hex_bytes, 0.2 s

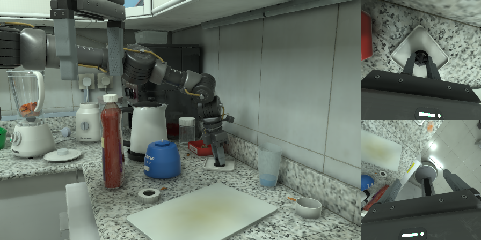R -122 15 445, 0 100 0, -29 0 -96, 110. L 145 371 1083, 20 98 8, 36 0 -93, 29. Base. Camera 397, 0 20 98, 100 0 0

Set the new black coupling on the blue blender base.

80080080080080080000080E7FE79A800800800FFF800800800
